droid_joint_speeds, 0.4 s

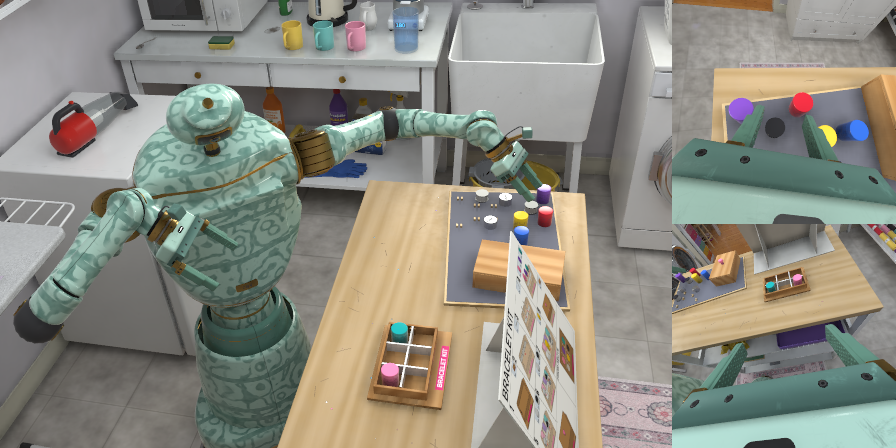R joints 91 46 -38 143 -125 101 10, 398 -98 1101, 46 64 -62, 80 -60 -3, 110. L joints 129 123 -101 98 -130 70 -7, 334 732 942, 57 40 -72, 58 -82 0, 54. Torso joints 215. Base. Camera 1511 -268 2013, -74 28 -61, 42 91 -8

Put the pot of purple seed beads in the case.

[-0.01, 0.00, 0.00, 0.00, 0.00, 0.00, 0.00, 0.00, 0.01, -0.07, 0.02, -0.43, 0.03, -0.08, -0.09, 0.51, 0.001, 0.000, 0.000, 0.000]
